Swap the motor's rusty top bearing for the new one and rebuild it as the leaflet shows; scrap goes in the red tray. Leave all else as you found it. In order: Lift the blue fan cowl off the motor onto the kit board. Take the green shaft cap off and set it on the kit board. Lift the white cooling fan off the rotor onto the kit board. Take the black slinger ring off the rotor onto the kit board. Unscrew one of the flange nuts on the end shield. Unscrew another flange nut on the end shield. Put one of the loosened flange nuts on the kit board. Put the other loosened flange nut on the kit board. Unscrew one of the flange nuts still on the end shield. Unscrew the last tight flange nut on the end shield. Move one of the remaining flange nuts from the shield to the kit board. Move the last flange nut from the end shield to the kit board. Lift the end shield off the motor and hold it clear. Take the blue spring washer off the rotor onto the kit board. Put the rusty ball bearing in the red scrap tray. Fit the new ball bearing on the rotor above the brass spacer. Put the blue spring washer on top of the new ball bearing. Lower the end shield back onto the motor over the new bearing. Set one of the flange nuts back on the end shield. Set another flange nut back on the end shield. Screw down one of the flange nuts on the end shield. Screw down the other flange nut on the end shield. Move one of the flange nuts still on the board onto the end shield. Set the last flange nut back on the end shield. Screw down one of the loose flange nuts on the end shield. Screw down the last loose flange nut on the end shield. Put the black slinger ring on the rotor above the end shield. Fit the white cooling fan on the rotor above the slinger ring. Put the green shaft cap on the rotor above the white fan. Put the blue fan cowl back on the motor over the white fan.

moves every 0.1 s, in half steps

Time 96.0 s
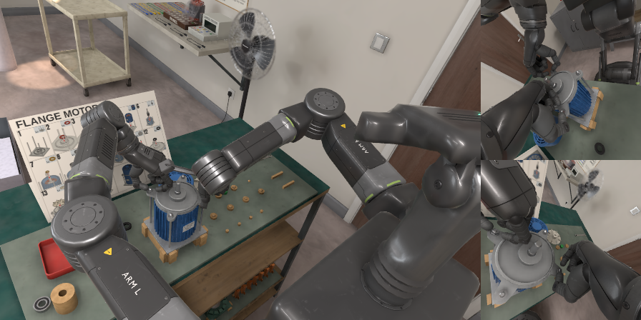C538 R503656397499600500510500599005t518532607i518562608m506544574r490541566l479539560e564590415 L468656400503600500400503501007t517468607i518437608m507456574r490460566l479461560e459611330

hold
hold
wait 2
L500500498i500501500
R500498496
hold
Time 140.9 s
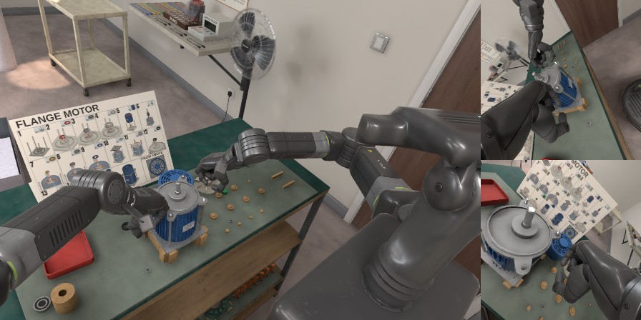C538 R505661416502600495424504565006t518532606i518562608m507543574r490541566l479539559e601619426 L473655371500600501439500421007t518469606i518438608m506456574r490460566l479461560e438591279

R460438499498566498500 L513454509500564498500
R460440499498566498500e403464488 L519462516500564500500e505508559
R462452497500566496500e405466482 L526466522500564500500e512500573
R464466497500566496500e406476475 L534474531500564500500
R460478497498564496500e408470469 L539490535500564500500
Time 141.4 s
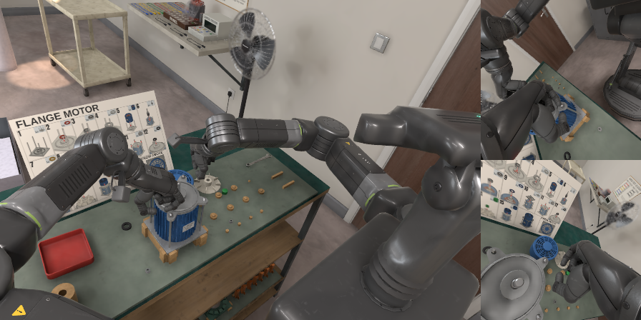C538 R494649416500600493474507596006t518532606i518562608m507543574r490541566l479539559e577612423 L479647376501600500406501466007t518469606i518438608m506456574r490460566l479461560e440594293

R458492497498562498500e414458465 L538506533500562500500
R462508497500558498500e427456464 L528522524500556500500
R472510498502544498500e442468467 L519522514500540500500
L510512505500520502500
R498498496
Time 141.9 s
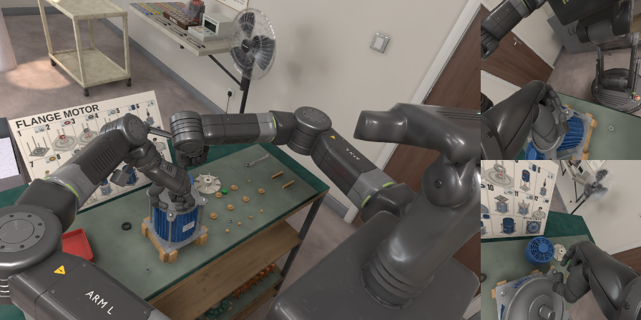C538 R487650416500600493510507599006t518532606i518562608m507543574r490541566l479539559e561603415 L483650381501600500400501502007t518469606i518438608m506456574r490460566l479461560e446597310

hold
R502498498500500502500
R502498500
hold
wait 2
L504498498
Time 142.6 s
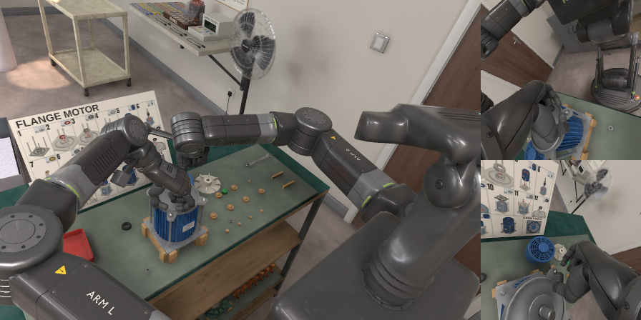C538 R487651416499600493510507599006t518532606i518562608m507543574r490541566l479539559e561603415 L484651381500600500400500501007t518469606i518438608m506456574r490460566l479461560e446597310

hold
R502498500
hold
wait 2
R504508498e498500500 L502510500
R504520498e500496500 L502520500
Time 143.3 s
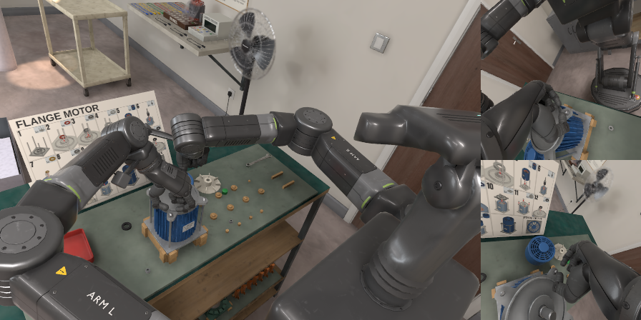C538 R487652416499600493510507599006t518532606i518562608m507543574r490541566l479539559e561603415 L484652381500600500400500501007t518469606i518438608m506456574r490460566l479461560e446598310

R502526498e500500500 L502526498
R500518498500500500500e496498498 L502518498
R502514498e496498498 L502516496
Re502498500
hold
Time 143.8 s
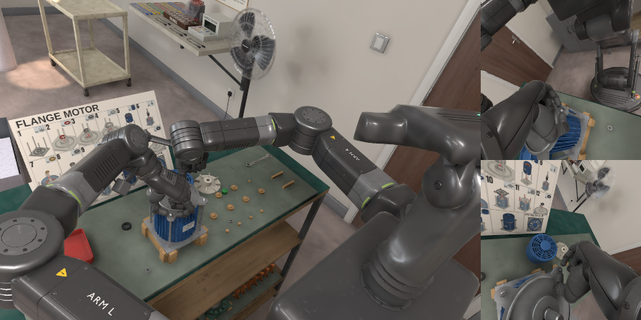C538 R487656416499600493510507599006t518532606i518562608m507543574r490541566l479539559e561603415 L484656381500600500400500501007t518469606i518438608m506456574r490460566l479461560e446600310

hold
hold
hold
Rt499502500i500497500 Lt500497500i500503500
Rt500505500i501495500 Lt500495500i501505500
hold
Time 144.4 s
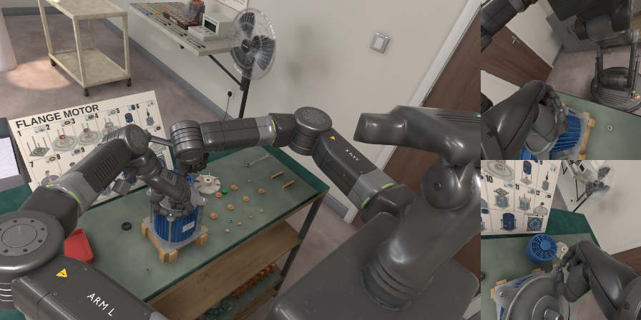C538 R487656416499600493510507599002t517534606i518559608m507543574r490541566l479539559e561603415 L484656381500600500400500501002t518466607i519441608m506456574r490460566l479461560e446600310

Ri500495500 Lt500501500i501505500
Rt500497500i500495500 Li500505500
Ri500498500 Li500505500
Rt501502498i501497498r500500499 Lt500498499i500502499
Ri501497497m500500498r500500497l500500498 Lt501494497i501504496m500500498r500499498l500500498
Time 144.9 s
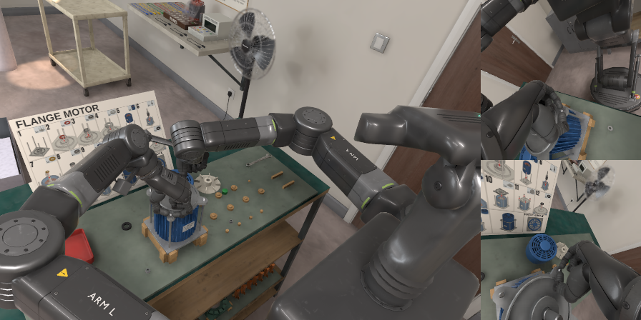C538 R487656416499600493510507599000t518534606i519555608m507543574r490541566l479539559e561603415 L484656381500600500400500501001t518467606i519445608m506456574r490460566l479461560e446600310

Rt501505498m500500497 Lt501490495i502507494m500500497r500500497l501500497
Ri500496498m500500497r500500497l500500497 Lt500492496i501507495m500500497
R502498498500492500500t500505498i500495497m500500497r500500497 L502498498500492498500t500497498i500504497m500500497r500500497l501499497
R500498500500452500500t500506498i501494497m500500497l501501498 L500498500502450496500t500497499m500500497r500500497
R498498500500408500500i501493497m500500497r500501497l501501498e564496533 L498498500502408494500m500500497l500500498e466488419
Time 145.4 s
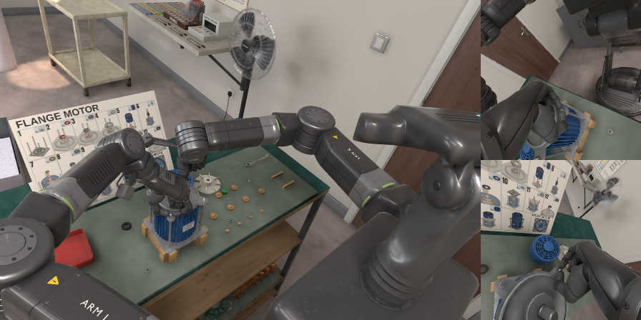C538 R487656416501600493488507599000t518535606i519556607m507543569r490541561l479540556e564603417 L484656381502600501402502479000t518466606i519444607m506456569r490460561l479460555e444601307

R500498500502390502500t501507497m500500497 L498498498503390492500i501504498m500500497r500500497l500500498
R500500500502394502500t501508497i502492496r500501498l500501498 L498498498505396492500t500496498i501505497m500500497l500500498e482454420
R500500500502412502500t501508496i502491495m500501498r500501498 L500500498504412494500t501495497i501506497m500500497r500499497l500499498
R500500498502436504500 L500500496502436498500t502494497i501507497m500500497l500499498
R500500498502454504500t500510495i501490494m500501498r500501498l500500499e527502508 L502500496502454500500t502493496r500499498
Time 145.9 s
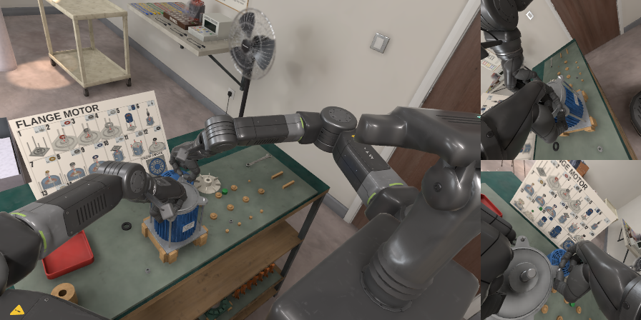C538 R486656416504600497422505563000t518535606i519556608m507544566r490542558l479541553e580604423 L483656381504600506444507418000t517465606i519445607m506456564r490459558l478459552e440589290

R500500498502462504500 L502500496500460500500t503491496i502508496m500499498r500499499l500499499
R500500498502464502500i502489493m500500498r499501498l500500498 L504500496500462500500t503491495i502509495r500499499l500499499e531424512
R502500498502462502500e520500506 L504500498500462500500t503489495i502510495r500499499e523446510
R502500498500462502500 L504500496500462500500r499499499e548416526
R500500498500462504500 L504502494498462500500e540434523
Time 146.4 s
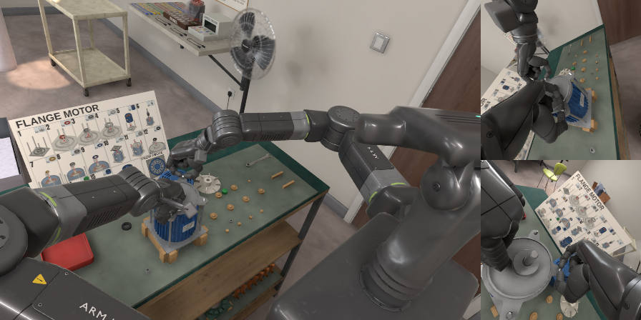C538 R486656416503600499406503533000t517535606i521555608m507545564r489543556l478541551e585604425 L482656381503600507475508404000t516465606i523446608m506455563r490458556l478458551e447573291

R502500498500462504500t502511494m500501499r500500499 L506502494498462502500e513480511
R502500498500462504500 L506502494500460502500e480534496
R502500498500462502500 L504502496500460502500e474550500
R502500498500462504500 L504502496500460500500t505489494i497510494r500499500e478550504
R502500498500460504500 L504502496500460500500
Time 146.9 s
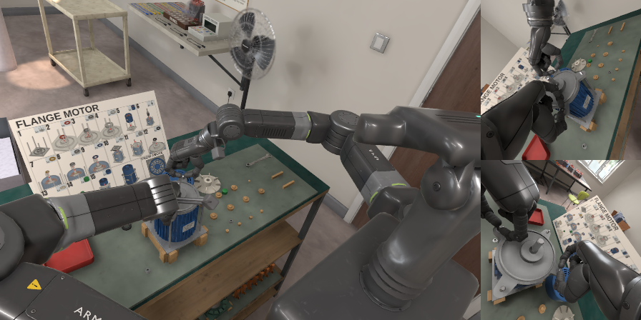C538 R486656416499600499400499499000t517535606i521555608m507546563r490543556l478541551e588607425 L482656381500600507509507401000t515465606i523445608m506455563r490458556l478458551e445577292

R502500498500448504500 L504502496500448502500
R502500496500430504500e480524496 L502502496498430502500
R502500496500418506500 L502502496498418500500
R502500496498406506500 L502502496496406498500
R502500496496400506500e418524473 L504502496494398498500e553492596
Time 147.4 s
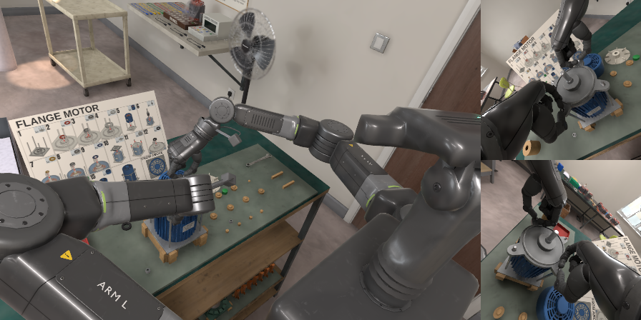C538 R485656416496600496423495437000t517536606i521556608m507546563r490543556l478541551e582614424 L482656380498600505570505428000t516465606i521445608m506455563r490457556l478458551e449578304

R502500496496398504500 L504502496494396498500t505489494
R502500496500404502500 L504502496494404496500e550502578
R500502496502410500500t503510495l500501500 L504502496496410494500
R502500496502434500500 L504502496496434496500
R502500496500468500500 L504502498
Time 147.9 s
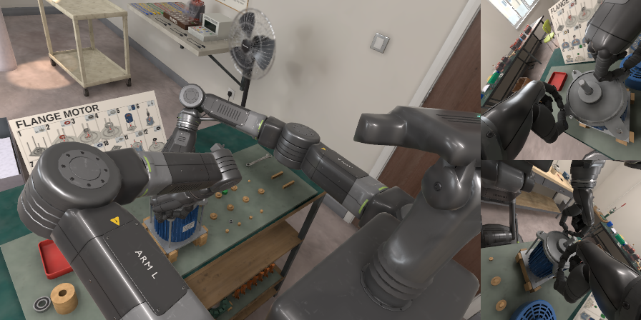C538 R485656415498600492484492402000t517535606i521555608m507546563r490543556l478542551e556613412 L483656380500600501600500492000t517465606i521445608m506455563r490457556l478458551e460578322

L504502498498492500500
hold
hold
R502498498500500500500 L502498498500500500500
hold
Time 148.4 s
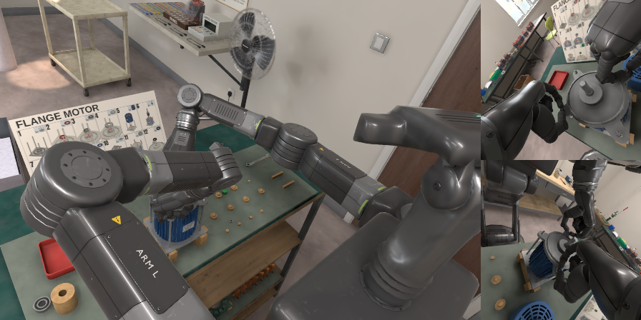C538 R485656415498600491485491401000t517535606i521555608m507546563r490543556l478542551e554613410 L483655379500600501600500494000t518465606i521445608m506455563r490457556l478458551e460579322

hold
Lt505489494
Rt503509496i500490494 Lt504491495i499509495
R502500498502508500500t501503499i500496498 L502500500500508502500t501496498i499503498
R504500498502518498500t500499500i500501500 L502502500500518502500t499500500i501500500
R504502500502544498500 L502502500500544504500t498501500i502499500
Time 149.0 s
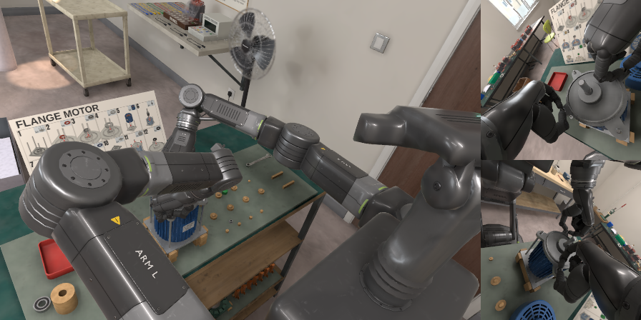C538 R485656415498600493479492402000t517535606i521555608m507546563r490543556l478542551e557613412 L483656380500600501599500488000t519465606i520445608m506455563r490457556l478458551e460578322

R504502502502572498500t500498500i500503500 L502502500502572506500t499502500i501498500
R504500502502592500500t500497500i500503500e614514555 L500500500502590506500t500503501i501497500e461494439
R504496500502598500500t500496500i500504500 L500498500504598506500t500505501i501496500
R502496498502602498500t500499500e596472534 L500496500506600504500t500502500i500496500m500500501r500500501l500500501e449506414
R500496498502594498500 L500498498506594502500t500500499i499496500m500501504r500502503
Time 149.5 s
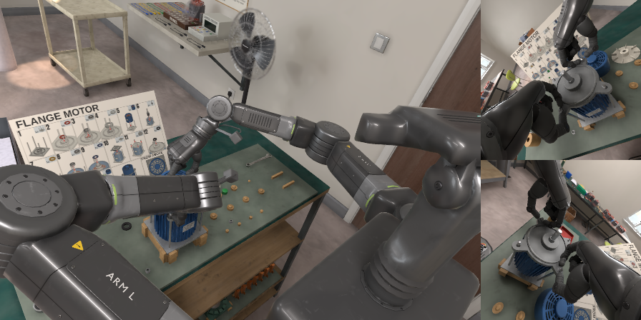C538 R486656416497600497418496443007t517531606i521560608m507545563r490543556l478542551e581614424 L483656380496600504563505423007t518470607i522441607m506455563r490457556l478458551e450578306

R500496500502586496500i498502500m500499505r500499502l500500502 L498498500504586500500i499496501e464512423
R502498500502580496500m500499506r500498506l501498505 L498500500502580500500t500499500i498498500m500501504r500501504l500500501
R502496500500570496500m500500506r500499505l501497505e510454501 L500500500502568500500i499499501r500500502l500500501
R502496498498558498500i498500500m500500506r500499503l501498505 L502500500500556500500i499499501l500500501
R502498500498550498500m500499505r500498504l500500503e492462495 L502500500500550500500l500500501e507476487
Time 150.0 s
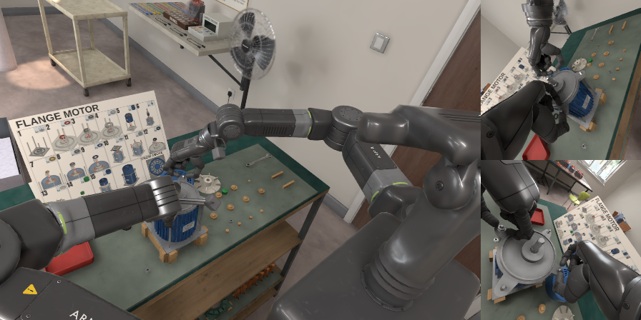C538 R486656416500600499400500506006t517532606i519562608m507545570r490541561l478539556e588603425 L483656381499600507503507400006t518468606i520438608m506456568r490459560l477458553e444579292

R504500500500548496500m500499504l500500502 L502500500500548498500
R504496500500548496500l500500502 L502500500500548500500e504490496
R502496498498548496500r500500502 L500500500500546500500l501501501e485534493
R502498498498548496500r500501501l501500501 L500500500500548500500e469574488
R500498496498550496500r500501501 L500500498500550500500e467594489
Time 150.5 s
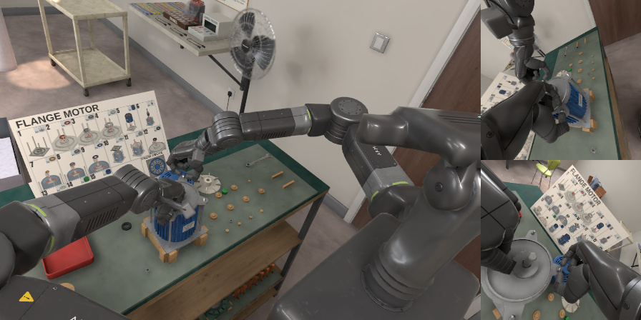C538 R487656417503600498412503547006t517532606i518562608m507544574r490539565l478539559e584597424 L483656382503600507462507408006t518468607i519438608m506456568r490459561l478459554e442583289

R500498498498550496500 L502500498500550502500i500500501e476596502
R502498498498552496500 L504500498500554502500l500501501e483594509
R506498498498570498500 L506500500498572502500e495602534
R506498498498594498500 L504500500496594504500
R504498498498610498500 L506498500495610508500m500500501r500500501l501500501
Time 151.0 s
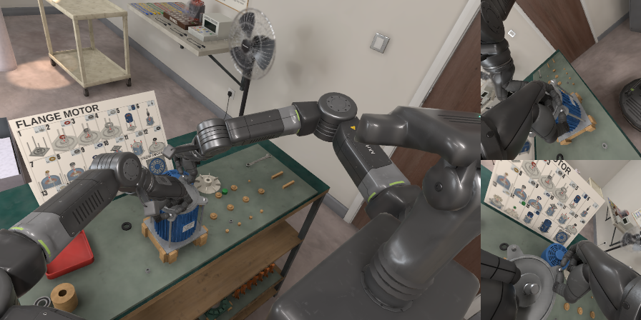C538 R487656416503600494453506588006t517532606i518562608m507544574r490540566l479539559e573594420 L483656381504600503417505445006t518468607i519438609m506456568r490459561l478460555e439606295

R504500496498616498500e417502459 L506498500497616510500i499501499m500500504r500500502l501500502
R504498494500586500500 L508496499500588506500m500500505l501501503
L506496498500544502500r500500502
R504496496500510498500 Lm500500502r500500502l500500502
Lm500500501r500500502l500500502
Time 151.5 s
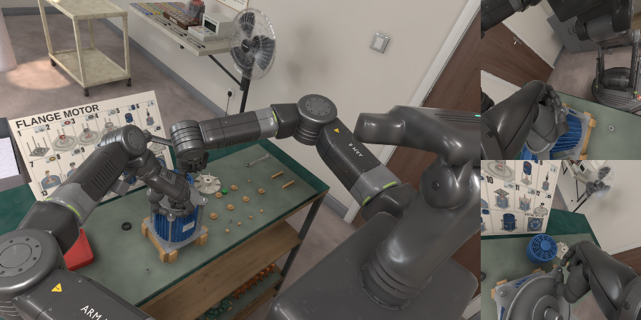C538 R487656416499600493510507599006t517532606i518562608m507544574r490540566l479539559e561594414 L484656381502600501400502501006t518468607i518439608m506457573r490459564l479461558e445609310

R502498498500500500500 Lm500500501r500500502
hold
Lr500501501
hold
Ri500499500 Lt500499500i500501500
Rt500505500i500495500 Lt500495500i500505500
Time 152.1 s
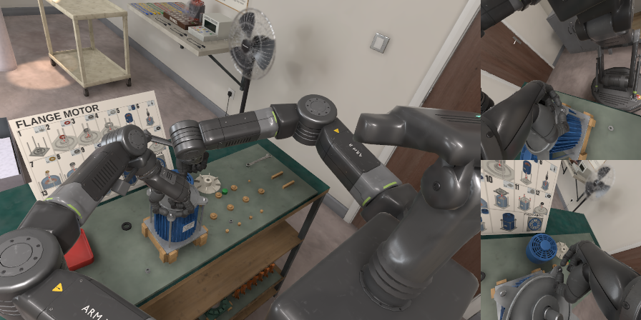C538 R487656416499600493510507599006t517532606i518562608m507544574r490540566l479539559e561594414 L484656381501600500400501501006t518468607i518439608m506457574r490460566l478461560e445609310

hold
Ri501495500 Li500505500
Rt500498501i501495500 Lt500502500i501505500
Rt500497500i500499499 Lt500502499i500501499
R502500500500498500500t501501498i501496497m500500499r500500499l500500499 Lt501498497i501504497m500500499r500500499l501500499
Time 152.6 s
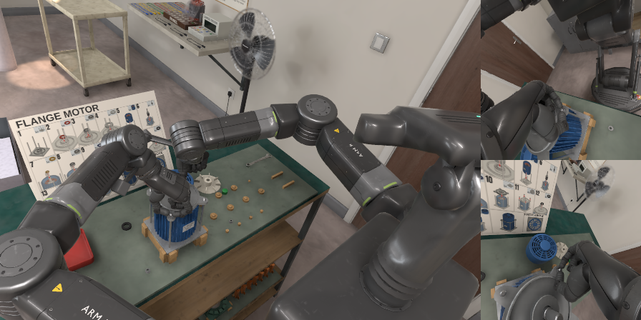C538 R487656416499600493510507599001t517534607i519556608m507544574r490540566l479539559e561594414 L484656381501600500400501501001t518466607i519444609m506457574r490460566l478461560e445609310

R500500500500464500500m500500498r500501498l500500498 L500500498500466500500t500497498m500500497r500500498l501499498
R498498500500418500500t501504498i501496498m500500497r500500497e556494528 L498500498500418496500t500496499r500500497l501500497e469492429
R498498500502394500500m500500497l500500498 L496500496503392492500i500504499m500500497l500500498
R500498500502396502500m500500497r500501497l500500498 L498498496505396492500t501496499i501505498m500500497r500499498l500500498e471470409
R500498500502404502500t500505498i500494498m500500497r500501498l500501498e566510527 L498500496504404494500t501495498r500499498l500499498
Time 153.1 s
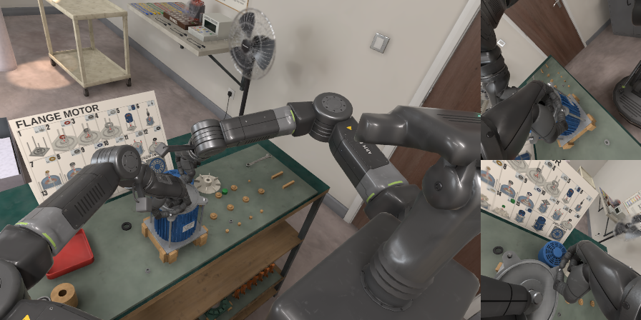C538 R487656416504600495448507585000t518535606i519556607m507544570r490540562l478540557e574594420 L483656381504600503419505442000t517465606i519444608m506457570r490460563l479461557e439606294

R500498498502418504500i501494497r500501498l501501498 L500500496502416498500i501506497m500500498r500499498
R500498498504430504500t500506498i501493497m500500498r500501498l501501498 L500500496502428498500t501494497i501507496m500499498r500499498l500499498
R500500498502436506500t501508497i502492496e537504511 L500500496502434500500e503448482
R500500498502436504500 L502500496502436500500t502492497i502508496m500499498r500499498l500500498e508446497
R500500498502436506500t501509496i502491495m500501498r500500498l500500499 L502500494500436500500
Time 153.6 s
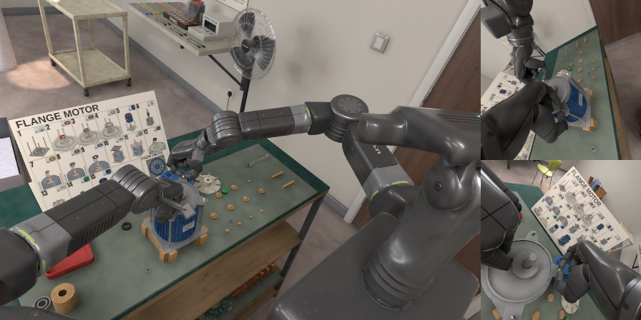C538 R486656417503600499407503537000t518535606i520555608m507544567r490542560l479541554e585595424 L482656381501600507471507404000t517465606i519444608m506456567r490458560l478459554e439593287

R500500496502434506500 L502500494500434500500t502491496i502510495m500500498r500499498l500499498
R500500496500432506500t501510495i500490494m500501498r500501498l500500498 L504502496500432500500
R500500496500430506500 L504500496500430500500t502490495i500511494m500500498r500500498e511494541
R502500496500428506500t502511495i501488493m500500498r500501498l500501498e494536502 L504500496500426500500
R502502498498424506500 L504500496500424502500
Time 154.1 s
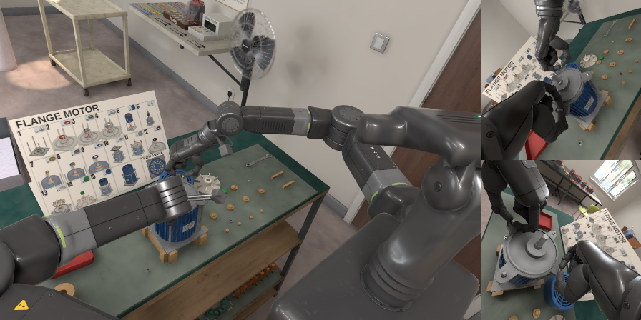C538 R486656416497600499403497478000t517535606i519555608m507545565r490543557l478541552e587604425 L482656381499600507531507405000t517465606i521445608m506455564r490458557l478458552e441590294

R500502498498418504500 L504502496498416500500i500511493m500500499r499499499l500500499
R500502498498406504500 L504502496496406498500e543490594
R500502496498398504500 L504502496494398496500
R502502496496400502500 L504500498494402496500
R502502496498410500500 L504502498494410496500e543510572
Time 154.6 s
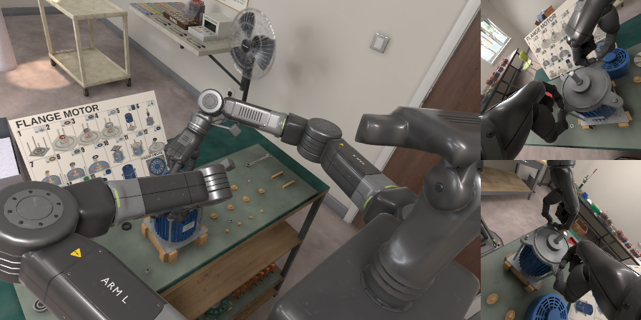C538 R485655416496600494449493414000t518535606i519555608m507545563r490543556l478542551e569613419 L482656380498600502590503457000t518465606i522445608m506455563r489457557l478458551e451589315

R502502496500420498500 L504502498496420496500e544490558
R502502496500448498500 L504500498498448498500e535478537
hold
hold
hold
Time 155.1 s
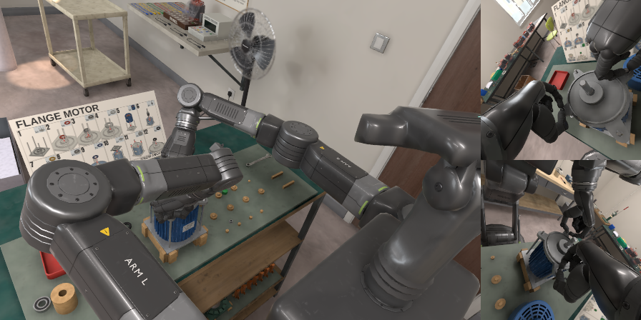C538 R485655415498600492485492401000t518535607i519555608m507545563r490543556l478542551e554611410 L483656379500600501600500494000t518465606i522445608m506455563r489457557l478458551e457587322

R502498498500500500500 L502498500500500500500
Lt503489495r500500499
hold
hold
R502502500500508498500t500507497i501493496 L502500500500508500500t502494497i499507496
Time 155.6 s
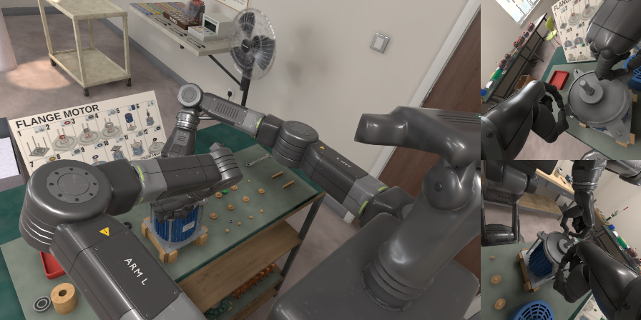C538 R485655415498600492485492402000t518535607i519555609m507545563r490543556l478542551e554611411 L483656379500600501600500494000t518465606i522445608m506455563r489457556l478458551e457587322

R502504500502520498500t500501499i500499499 L502502502500520502500t500499499i500501499
R504504500502548498500t500499500i500501500 L502502502500548504500t500501500i500499500
R504504502500576500500t500498500i500502500 L502502502500576506500t500502500i501498500
R504502502500592500500t500497501i500503501e616504555 L502500502502592506500t500503501i500498500e459492435
R504498502502598498500t500497500i500503500 L500498500504600506500t500503500i501497500
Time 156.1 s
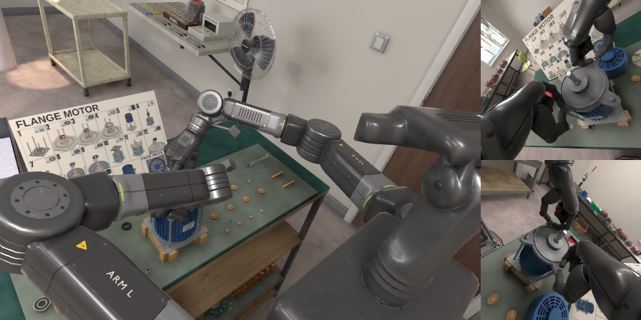C538 R485656416496600495434494425004t518532607i519558609m507545563r490543556l478542551e572613421 L483656380497600502581504441003t518467606i522443608m506455563r489457556l478459551e451586314

R504498500502600496500t500497500i499504500e592460529 L500496498506600504500t500503500i500497500m500500501r500500501e455502410
R504496498502594496500t501500500 L498498498506592502500t500501500i499496500m500501504r500500503l500500501
R504496496502584496500t500501500i499503500m500500502r500499501l500499501 L500498498504584500500t500499500i499496501
R502498498502578496500i500502500m500499505r500499504l500500503 L500498500502580500500i499496501l500500501e477508434
R502498500500572496500i500501500m500498507l501498505 L500498502502572500500i499497501r500501501l500500501e488490449
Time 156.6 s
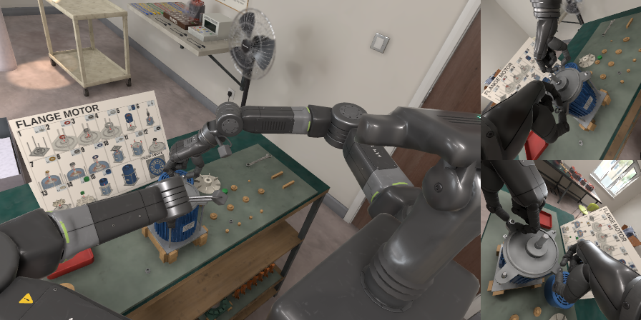C538 R486656416499600500400499492006t518532607i518562608m507544567r490542559l478541553e587601425 L483656381499600506516507402005t518468606i521439607m506456567r490457559l477459552e442587293

R502496500500564496500m499499507r500499507l500499503 L500498502500564500500i499497501l500500501
R504498500500560496500m499500505l501498505 L502498500500560500500r500501501
R504498498498560496500m500501504r500499505e484500497 L502498502500558500500l501500501
R504498498498560496500e484528501 L502498502500558500500i500498501
R502498500498558496500l500500502 L502498502500556500500l501501501e486548497
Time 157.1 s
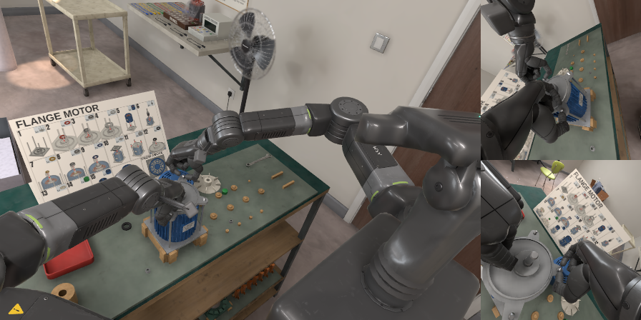C538 R486656416503600498410503544006t518532606i518562608m507544574r490540566l479539559e585597424 L483656381502600506464506407006t518468606i520437608m506456567r490458560l478459553e441585288

R502498500498556496500l500500501 L504500500500556500500e480582498
R502496498498556496500e467496489 L502500498500558500500i500500501e481596507
R502500496498568496500 L504500498500570502500e494600526
R504500498496588498500 L504500498498590504500i500501500e508588555
R504496498498606498500 L506500500496606506500i500501500m500500501l500500501
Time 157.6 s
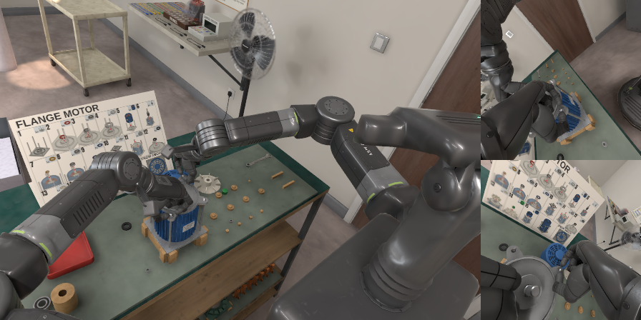C538 R487656416503600494454507589006t518532606i518562608m507544574r490540566l479539560e575597421 L483656381504600503416504446006t518468606i520437609m506456567r490458560l478460554e439608293

R506498496498616498500e417486459 L506498500497616508500i499501499m500500504r500500502l500500502
R506498494500602498500 L508498501497604508500i498501499m500500505r500500503l500500503
R504496496502560500500 L506496498500562504500m500500505l500500502
Lr500500502l500500502
Lm500500502r500500502
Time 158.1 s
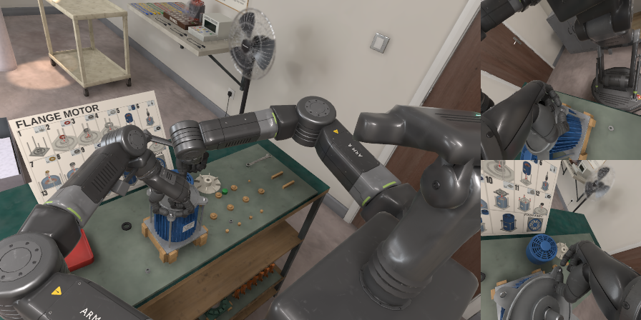C538 R487656416499600493510507599006t518532606i518562608m507544574r490540566l479539560e561595414 L484656381501600501400501501005t518467606i518438608m506457573r490458563l478460557e445611310

Ll501500501
Rt500501500i500498500 Lt500499500i500502500r500501503l501501502
Rt500505500i501494500 Lt499496500i500505500
hold
Ri501494500 Li501505500
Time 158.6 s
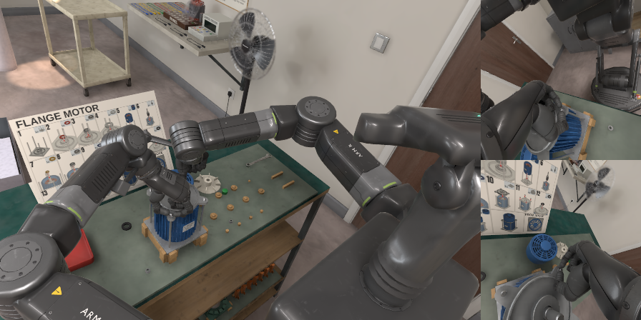C538 R487656416499600493509507599001t518535607i519558609m507544574r490540566l479539560e561595414 L484656381501600501400501501001t517465606i518442608m506457574r490459566l478461559e445611310

Rt500497500i501494500 Lt500502500i500505500
Rt500500498i500496497 Li500503500
Rt501505496i501493494m500500497r500500497l500500498 Lt501498498i501503498r500500499
Rt501511494i502491492l501500497 Li501503497m500500498r500500497l501500498
R502498498500498500500t501509495i502492495m500500497 L500498498500496500500t501495499i501504498m500500497
